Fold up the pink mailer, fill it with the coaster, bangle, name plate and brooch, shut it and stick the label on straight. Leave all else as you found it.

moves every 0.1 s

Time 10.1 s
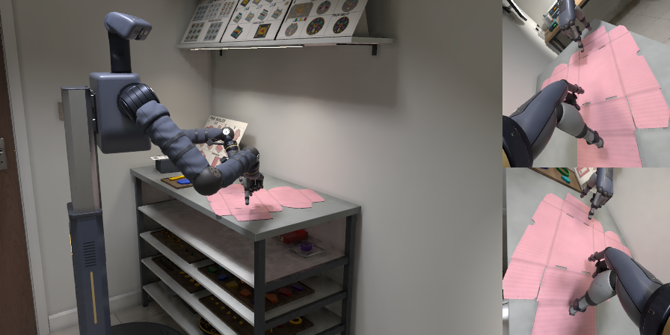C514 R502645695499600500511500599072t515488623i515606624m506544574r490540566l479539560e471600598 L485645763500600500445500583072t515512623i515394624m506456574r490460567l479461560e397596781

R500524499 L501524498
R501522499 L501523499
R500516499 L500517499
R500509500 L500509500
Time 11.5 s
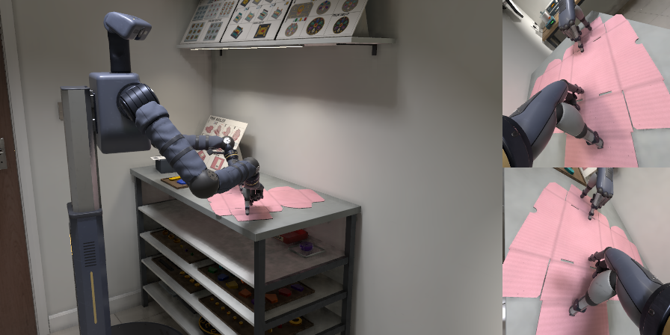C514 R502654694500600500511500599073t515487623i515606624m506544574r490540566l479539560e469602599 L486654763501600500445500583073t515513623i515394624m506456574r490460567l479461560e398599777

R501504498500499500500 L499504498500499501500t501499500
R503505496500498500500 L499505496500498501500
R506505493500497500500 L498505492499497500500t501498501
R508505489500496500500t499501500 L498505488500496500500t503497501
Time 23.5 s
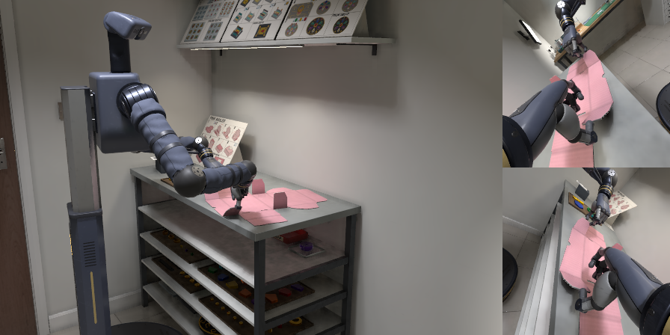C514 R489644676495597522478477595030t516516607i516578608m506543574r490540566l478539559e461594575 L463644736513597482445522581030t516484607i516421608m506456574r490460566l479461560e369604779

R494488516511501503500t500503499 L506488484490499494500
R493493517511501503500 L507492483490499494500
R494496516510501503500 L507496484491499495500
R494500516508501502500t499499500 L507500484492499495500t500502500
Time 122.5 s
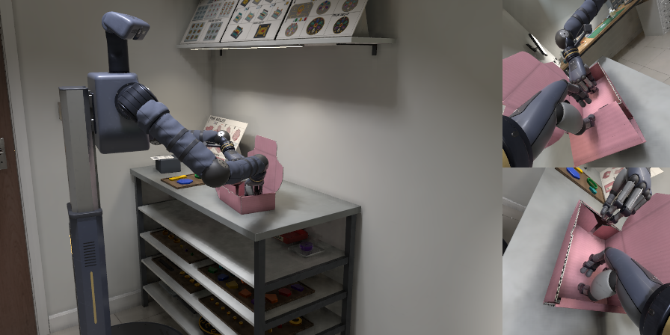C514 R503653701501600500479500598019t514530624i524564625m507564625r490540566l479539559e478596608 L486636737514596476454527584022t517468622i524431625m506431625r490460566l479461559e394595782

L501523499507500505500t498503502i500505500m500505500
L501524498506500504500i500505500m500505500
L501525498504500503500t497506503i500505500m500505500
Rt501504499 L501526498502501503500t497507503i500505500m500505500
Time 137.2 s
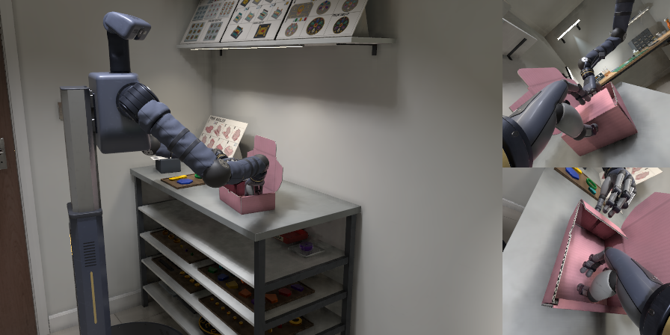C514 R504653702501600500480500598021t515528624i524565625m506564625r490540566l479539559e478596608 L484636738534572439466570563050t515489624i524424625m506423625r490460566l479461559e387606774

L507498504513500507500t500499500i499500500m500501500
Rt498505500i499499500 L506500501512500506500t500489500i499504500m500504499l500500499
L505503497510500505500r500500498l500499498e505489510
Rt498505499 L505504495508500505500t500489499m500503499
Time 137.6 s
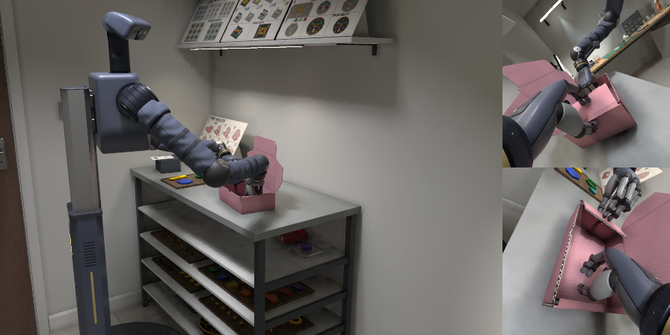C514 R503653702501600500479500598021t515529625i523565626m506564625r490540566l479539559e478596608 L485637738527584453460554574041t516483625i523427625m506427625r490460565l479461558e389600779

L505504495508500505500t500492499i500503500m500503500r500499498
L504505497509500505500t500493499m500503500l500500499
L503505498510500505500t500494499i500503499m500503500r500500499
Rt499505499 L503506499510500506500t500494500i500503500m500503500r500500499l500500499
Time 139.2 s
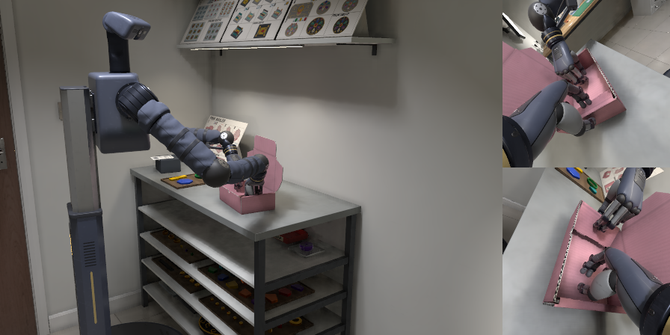C514 R503653701501600500479500598018t514530625i523563625m506564625r490540566l479539559e478596608 L486643737502600497452504588027t515475624i523433625m507433625r490458559l479459553e401590783

L504512499514500508500i500499500r500501502l500501502
Ri501503500 L503512499514500508500t500501500r500501503l500501503
L503511500513500507500
Rt500502499 L503510500512500507500t501497500i500501500
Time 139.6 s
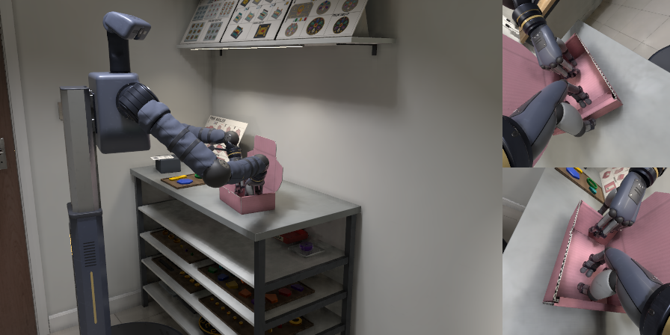C514 R504653701501600500479500598019t515530625i524565625m506564625r490540566l479539559e478596608 L486647737491598517453481586030t515477624i523432625m507432624r490459562l478460556e409588780

L502510501507500504500t501493499i500502499m500503500l501500500
L501509502t500494499r500500499
Rt500502500i500501501 L500508503t500493499i500503500m500504500
L500507503500500501500t500493499i500503500
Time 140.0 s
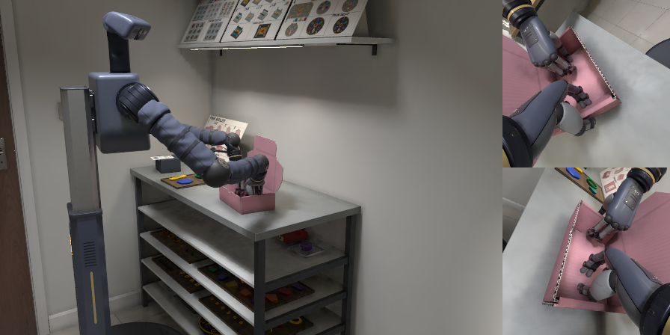C514 R504653701501600500479500598020t515529624i524564625m506564625r490540566l479539559e478596608 L486649737489597521453477585026t515474624i523434625m507433624r490459562l479460556e411588779

L499508504t501492498m499504499
Ri500502501 L499509505t501491498i500503499m499505499
L499510506t501489497i500503499l500499499
Rt500502500 L498510507t501488497i500503499m500506498
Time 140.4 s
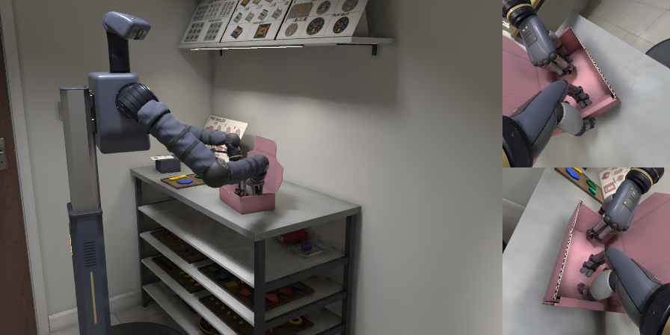C514 R504653701501600501479499598019t515530624i524564626m506564625r490540566l479539559e478596608 L486650737490597521454477585025t515474624i523435624m506433624r490459561l479460556e411588779

L498510508499500500500t501487497i500504500r500499499
L498511509497500499500t501487497i499505499m500508498
Rt500501500 L497511508496500499500e491502505
Ri500501500 L497510508495499499500t501485496i499507498r499500499l500500499
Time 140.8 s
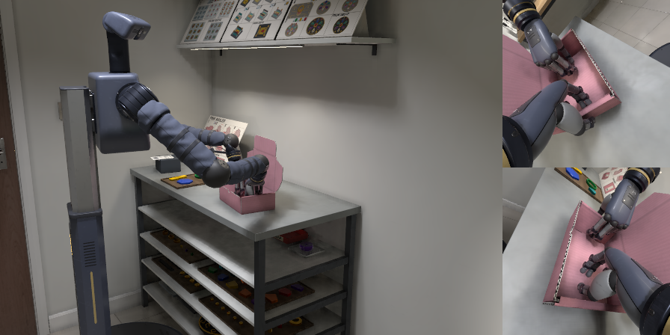C514 R504653701501600501479499598019t515530624i524564626m506564625r490540566l479539559e478596608 L486650737493599515453483587024t515472623i523435624m506433624r490458560l479459555e409588780

L497510508496499499500
L498510508496500499500t502482495i499508499m499509498r500501499
Lt502481495i499507499l500500499
Lt502480494i499508498m500509497r500501499
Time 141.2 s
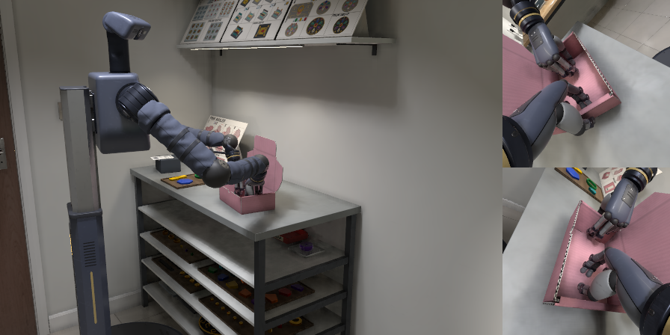C514 R504653701501600501479500598019t515530624i524565625m506564625r490540566l479539559e478596608 L486650737495599512454488588022t515472624i523437624m506435624r490457560l478459554e407589781

L498510508t502479493i499509497
Rt501500500 Lt502478493m500510496
Lt503477492i499509497l501499499
Lt503476492i499510497m499511496r500501499
L498509508t503475491
L499504506t503474491i499511497m499512496l500500499
L500500504t503473490m500513495
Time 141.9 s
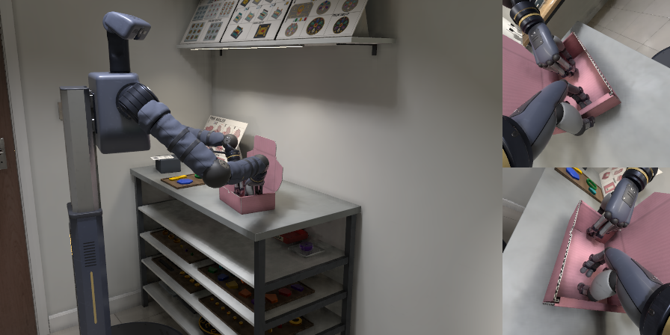C514 R504653702501600501479500598019t515530624i524564625m506564625r490540566l479539559e478596608 L486650738495599512453487588021t515472623i523436625m506435625r490456559l479459552e407589781

Rt501500501 L501499503495499499500t503472490i498513496m500514494r500501498
Rt501500501 L501499503492499497500
Ri499501500 L500499504492499496500t504468487i498516494m499516493l500499499
L499499506491499495500
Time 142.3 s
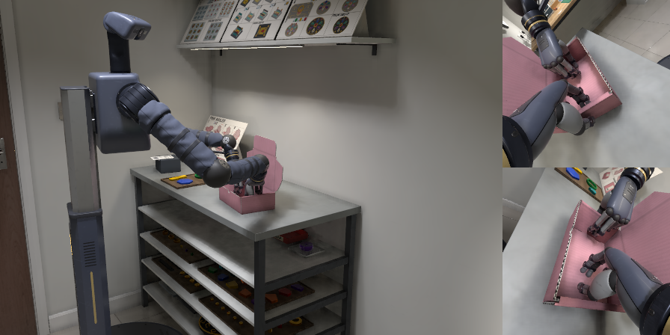C514 R504653702501600500479500598019t515531624i524565625m506564625r490540566l479539559e478596608 L486649738498600504453496588019t515472624i523438624m507437624r490456557l478459552e404590782

Rt501498500 L499500506490499495500
Ri500499500 L499501507491499496500
L500501506492499497500t504467487i498513496m499512495r500501499
Rt500497501 L500501506494499498500
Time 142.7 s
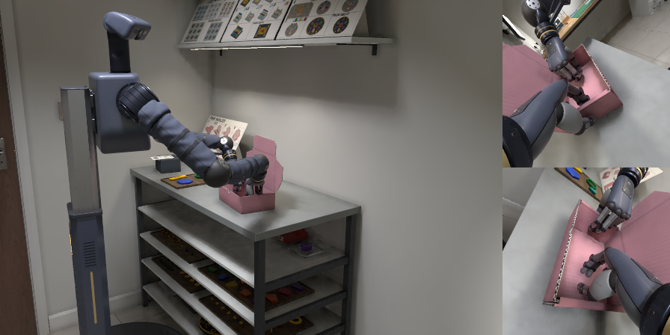C514 R504653702501600500479500598019t515530624i523564625m506564625r490540566l479539559e478596608 L485649738506600492454510588017t515471624i523440624m506439624r490456556l478458551e399592783

L500502506
hold
hold
Ri501500500 L501501504499498501500t501483495i499507498m500506498
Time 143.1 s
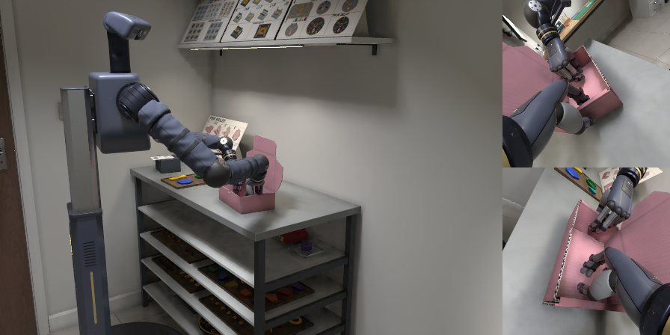C514 R504653702501600500479500598019t515530624i523564625m506564625r490540566l479539559e478596608 L485648738506599491454511588017t515471624i523439625m506439624r490456556l478458551e398592783

L501500503500497501500t500501500i500501500m500501500r500500501
Rt500496501 L502499502502497503500t500502500i500499500m500499500
L502499500506498504500t500503500i500498500m500498500
L503500498511500506500t500504499i500497499m500497499
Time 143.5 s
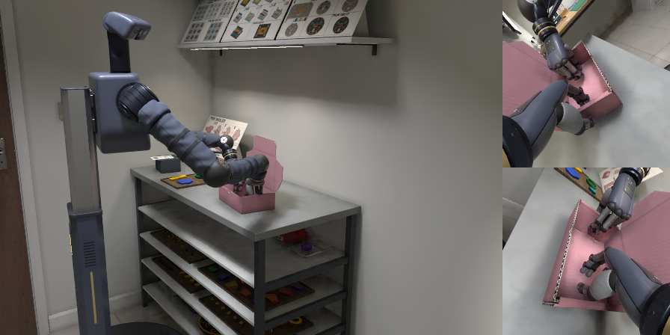C514 R504653702501600500479500598019t516530624i524564625m506564625r490540566l479539559e478596608 L485648738501600499451501587023t515474624i523436625m506436625r490456557l478458551e400591783

Rt499496501i500500501 L504501497514500508500t500503500
L504503497514500508500t500502500i500498500m500498499
L503504498514500508500
Rt499496501i500501500 L502505499514500508500i499499500e522490492
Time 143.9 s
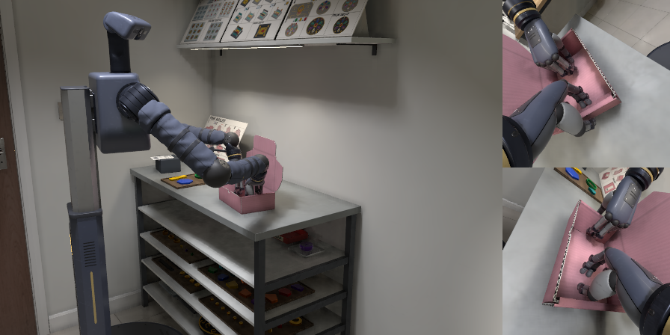C514 R504653702501600501479499598019t515530624i524563626m506564625r490540566l479539559e478596608 L485649738489597520453477585028t515476624i523433625m506433624r490456557l478458551e409588780

Ri500502500 L502507499513500507500t500498500i500499500m500499501r500504509l501503509
L502507499508500504500t500493499i500502499m500501500r500504508l501503508
L501507501t500492499i501503500m500503500r500502505l501502505
Rt499495501 L501507502t501491498r500500499l500500499
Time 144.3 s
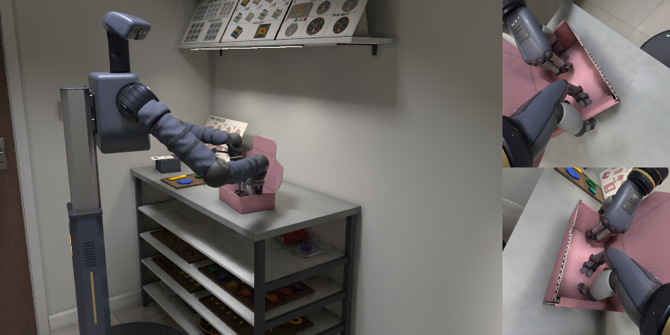C514 R504653702501600500479500598019t515530624i523564625m506564625r490540566l479539559e478596608 L486650738485594529454467582029t515476624i524433625m507431624r490459564l479461558e415585778

L500507502t501490498i500504499m499505499
L500507503500500501500t501490498m499506499r500500498l500499498
Rt499494501 L499507504499500501500t501489498i499505499
L499508505498500500500
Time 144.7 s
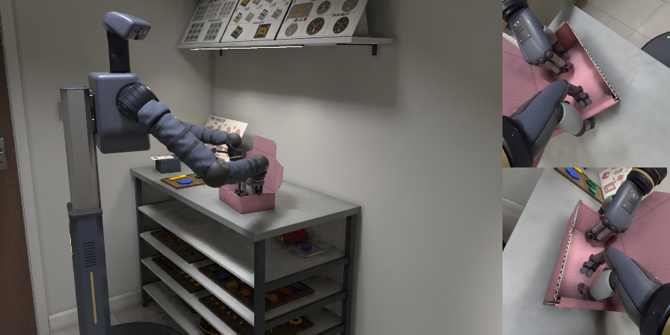C514 R503653702501600501479500598019t515530624i523564625m506564625r490540566l479539559e478596608 L486650738486595527454469583026t515474623i523433625m506431624r490459562l478460556e414586778

Ri501502500 L499508505497500499500t501488498i499506499m500508498r500499499l501500499
L498508506496499499500t501487497i499507498r500499498
Rt500494502i501502501 L498508506496499499500
L498508506495500498500t501486496i499508498m499509497l500500499
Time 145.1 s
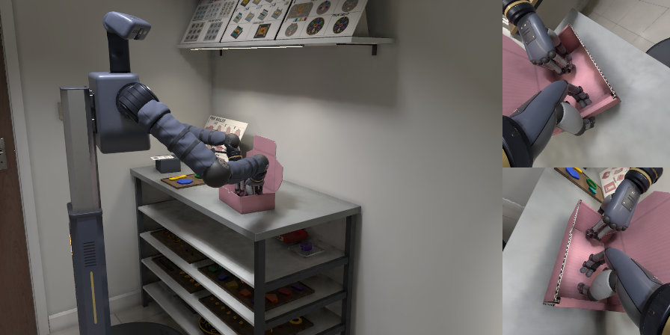C514 R504653702501600500479500598019t515530624i524565625m506564625r490540566l479539559e478596608 L486650738489597520452477585024t515472623i523434625m507432624r490459560l479460555e411587780

Rt500493502 L498508507494500498500
L498508507494500498500t502485496i499509498m499510497r500500499
Ri500501500 L498507507494500497500t502484496l500499499
Rt500492501 L498507508495499498500t502482495i499509498m500510497r500501499
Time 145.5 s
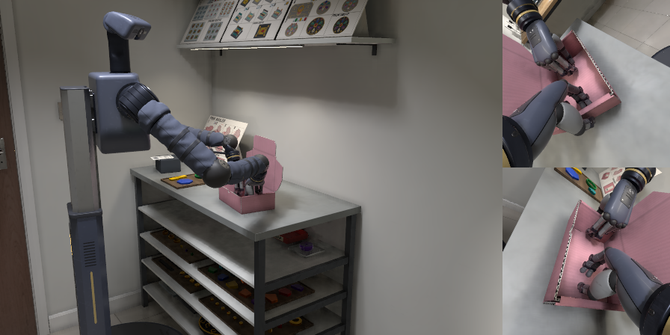C514 R504653702501600501479499598018t515531624i524565626m506564625r490540566l479539559e478596608 L486651738494599512452487587022t515472624i523436625m506435624r490457560l478459554e407588781

Rt500491501 Lt502480494i499509497
Lt502478493i499509497r500501499
Rt500491501i499501500
Lt503476492i499510497m500510496l501500499
hold
Rt500491502 L498507507499499501500t502481494i499508497m500508497r500501499l500500499
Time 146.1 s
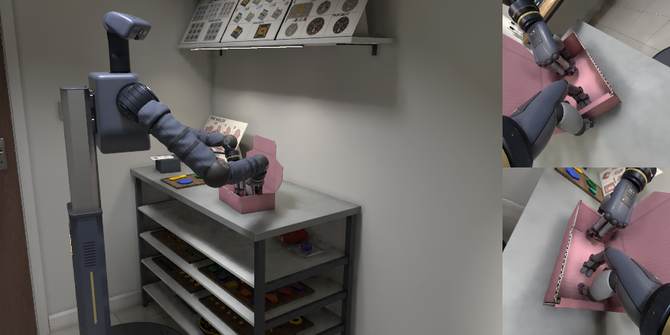C514 R503653702501600500479500598019t514530624i523564625m506564625r490540566l479539559e478596608 L486651738495599512452487587022t515472624i523436625m506435624r490456560l479459553e406589781

L500504504503498503500t500494498i500503499m500503499r500501500l499500500
Rt501491502 L502501500507498505500t500501500i500499500m500499500r500500501
L502502498510499506500l500500501
Ri501501501 L502503498512500507500r500499500
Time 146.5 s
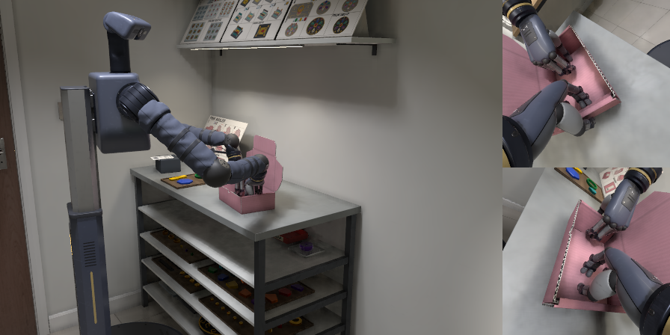C514 R504653702501600500479500598020t515529624i523564625m506564625r490540566l479539559e478596608 L486650738489597522452475584026t515474624i523434625m507432624r490456560l478459553e411587779

L502503499513500508500
L502504500512499507500m500502500
L501504501507499504500t500495500i500499501m500500501r500505506l501502506
L501504502503500502500t501487498i500502500m499503500r500504504l501501504
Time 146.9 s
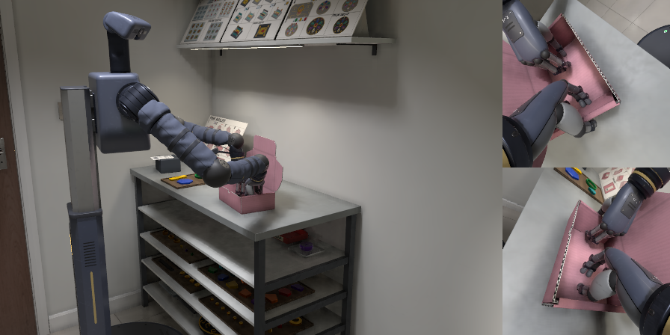C514 R504653702501600501479499598020t516529624i524564626m506564625r490540566l479539559e478596608 L486650737481592535454460579033t515480624i523433625m507430624r490456561l478460555e417585776

L501504502502500502500t502477495i499507499m499508499r500503501l501500501
L501505501t502469490i499513496m499513496r500500497
Rt499492501 L501505501t503467488i498516495m499517494l501500498
Lt502470490i498517495m499518494r500500497l500500498
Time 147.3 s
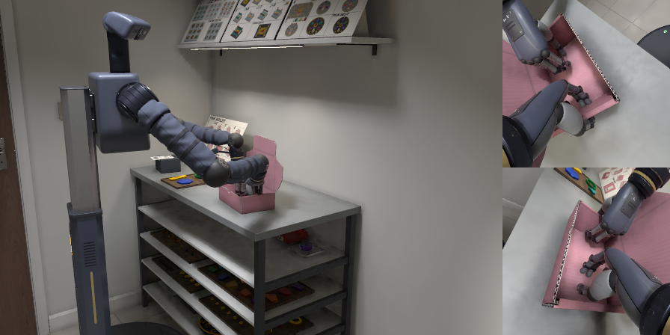C514 R504653702501600501479499598020t515528624i524564626m506564625r490540566l479539559e478596608 L485650738481592535454460580023t516470622i523434624m507431624r490459562l479460556e417585776

Rt499493502 Ll500500498
Ri501502500 L502503497r500499497l500499498
L502503496498501500500t502475491i499509497m499507498r500499497l500499498
Rt500494501 L502502497496501498500l500499498
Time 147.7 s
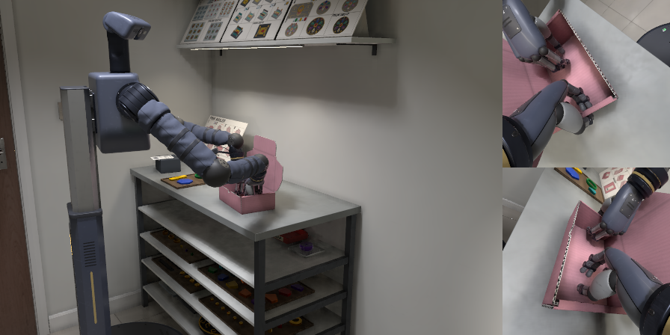C514 R503653702501600500479500598021t515528625i524565626m506564625r490540566l479539559e478596608 L485650739481592535455460580009t515465622i522442623m506441622r490459559l478459553e417585776

Rt500494501i499499500 L502502497495500497500t503475490m500507498r500499498l500499498
L503502497494500497500r500499498
L502502499494500497500
Rt501495501 L502501499494500497500t503475489
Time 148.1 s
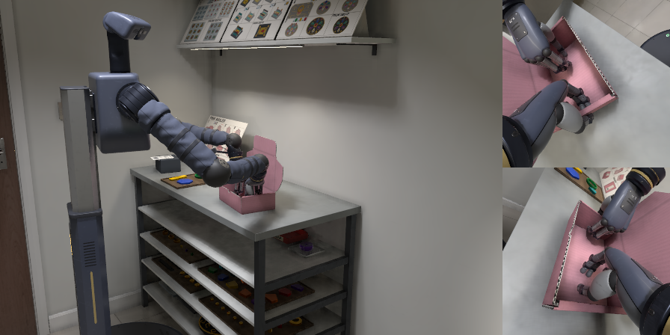C514 R504653702501600500479500598021t514528625i524564626m506564625r490540566l479539559e478596608 L485650739485595529454468582006t515465622i522445622m506444621r490456557l478458551e413586778

Rt501495501 L502501500494500498500i500505498
L502502500495499498500r500501499
Rt501496500 L502502500m499502499
L502502500497499498500t503473488i499503499
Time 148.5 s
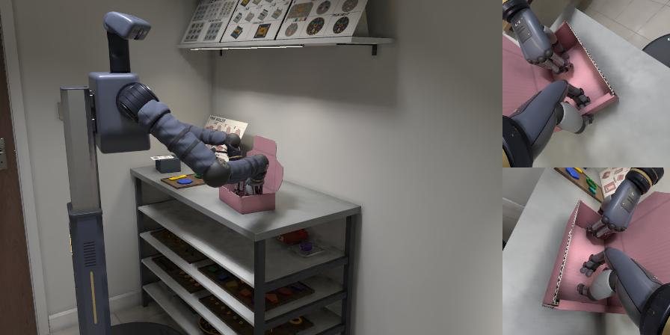C514 R504653702501600500479500598021t515528625i524564626m506564625r490540566l479539559e478596608 L485650739486596525454471584005t515466623i523446622m506445621r490455558l478458551e412587779

Lm500502499
Rt501497501
L502502500496499499500t502476490i500502499m500501499r500501499
L500499502491499496500t502480492i500501500m500499500
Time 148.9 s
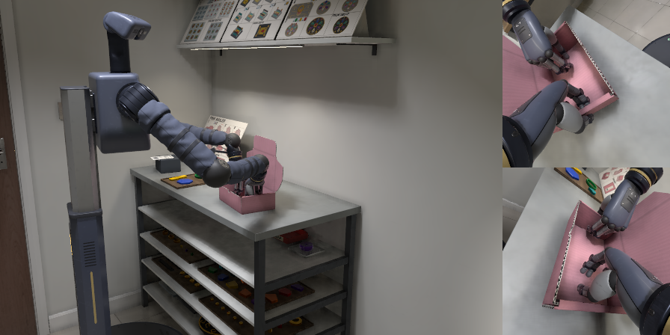C514 R504653702501600501479499598021t514528624i523564626m506564625r490540566l479539559e478596608 L485650739487596524454472584006t515466623i522445622m506445621r490455558l478458551e412587779

Rt501498501i501500499 L499496505486498493500t501483494i500499501m500498501
L499496506484498491500t501484494i500498501m500497501r500501499
Rt501497501 L500497507484498491500t502484494i500499500m500498501r500501499
L501500507487498493500t502483494r500502499
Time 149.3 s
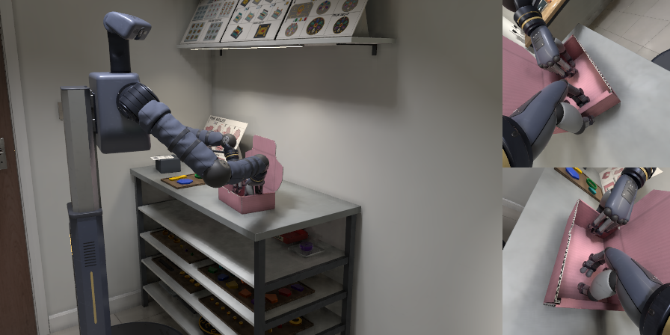C514 R504653702501600500479500598018t515531624i524564625m506564625r490540566l479539559e478596608 L484649738496600507453492588012t515470624i522444623m506442622r489453561l478458551e404589782

Rt502495502i499500501 L502503507491497495500t502483495r500502499e487503505
Rt502494502 L502504507494497497500i500499500m500499500r500502499
hold
Rt502492501 Lt502482494r500501499
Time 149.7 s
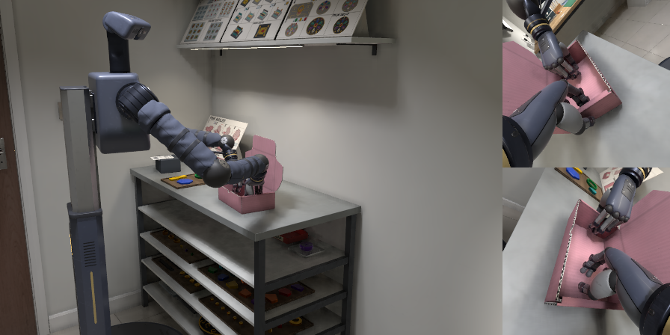C514 R503653702501600500479500598017t514532624i524564625m506564625r490540566l479539559e478596608 L485649738501600502453499588015t515472624i522443623m506441622r489452562l478458551e402590783

R502502502t503491501 L502502502500500500500
Rt503491501 Lt502482495
Rt502493501
Lt501484495r500502499
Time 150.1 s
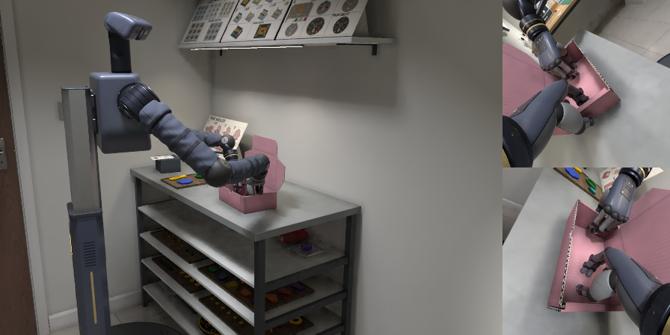C514 R504653703500600500479500598023t516526625i523564626m506564625r490540566l479539559e478596609 L485649738500600504454496589013t516470624i522443623m506441622r489452561l478458551e402589783

Rt500497501
R500502499500500500500t500498501
R499506496t500499500 L500504503495497500500
R497512493t500499500 L499508505492495499500
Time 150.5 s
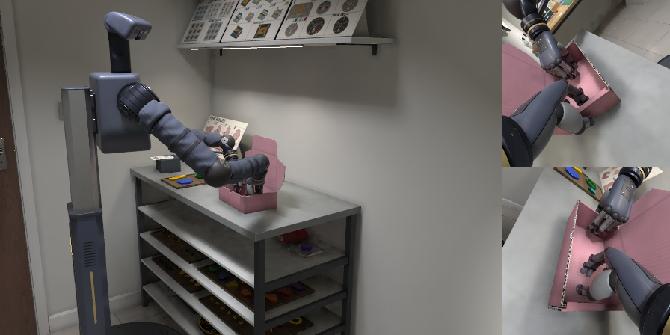C514 R504653702501600500479500598022t516527625i523564626m506564625r490540566l479539559e478596609 L485649738500600502453498588014t515471624i522443623m506441622r489453561l478458551e402589783

R497513493t500499500 L499511507493496499500
R499513494 L499514508
hold
Rt504497501 L498514508
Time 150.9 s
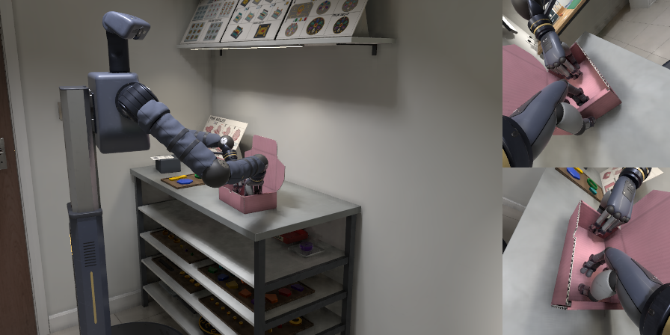C514 R503653702502600500479500598020t513529624i523564625m506564625r490540566l479539559e478596608 L485649738502600500452501588015t515472624i522443623m506441622r489452561l478458551e401590783

Ri501500500
Lt501483495
Rt505497500
hold
Rt506497500
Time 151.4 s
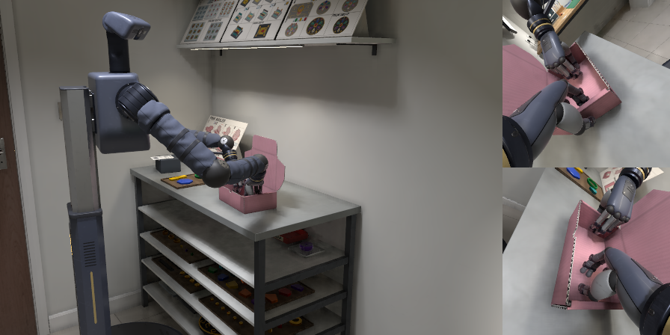C514 R503653702502600500479500598020t513529624i524564625m506564625r490540566l479539559e478596608 L485649738502600500452501588015t515472624i522443623m506441622r489452561l478458551e401590783

hold
hold
Rt507497500
hold
hold
Rt508498500i500501500
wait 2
Rt509498500
Ri499501501
hold
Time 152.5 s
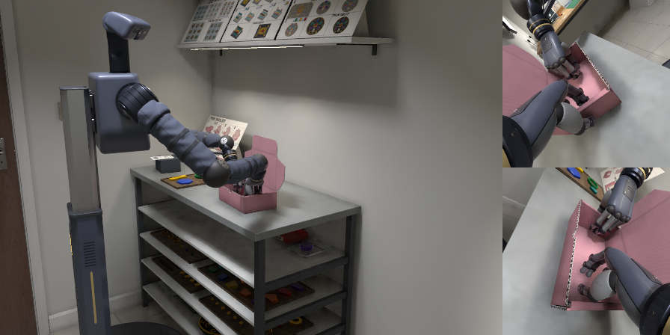C514 R503653702502600500479501598020t514529624i524564625m506564625r490540566l479539559e478596608 L485649738502600500452501588015t515472624i522443623m506441622r489452561l478458551e401590783

Rt509498501
hold
Rt502497501
Rt501496501
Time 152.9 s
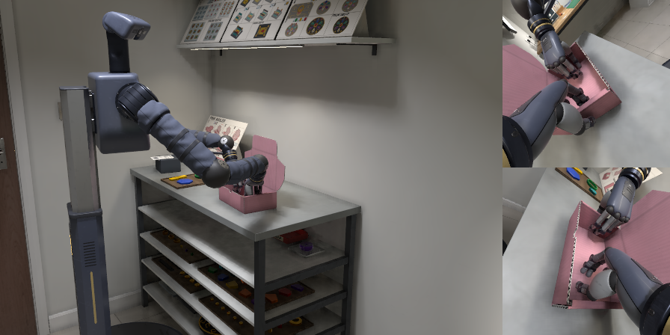C514 R503653701501600501479499598018t520531624i523565626m506564625r490540566l479539559e478597608 L485649738502600500452501588015t515472624i522443623m506441622r489452561l478458551e401590783

Rt500496500i501501500
Rt499496500
Rt498495501
Rt497495501i501500501
Rt496495501
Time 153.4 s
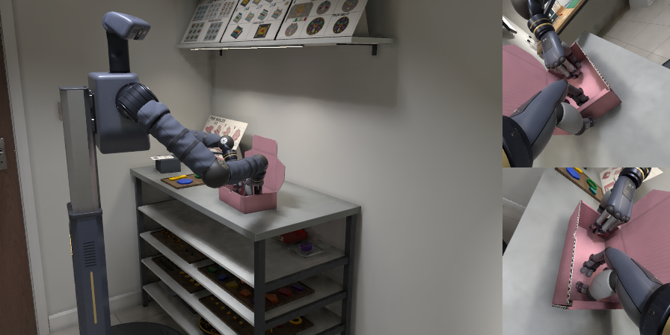C514 R503653701501600500479500598018t520531624i523565625m506564625r490540566l479539559e478597608 L485649738502600500452501588015t515472624i522443623m506441622r489452561l478458551e401590783

Rt495495501
Rt494495501
Rt494494501i501501500
Rt493494500
Rt492494500
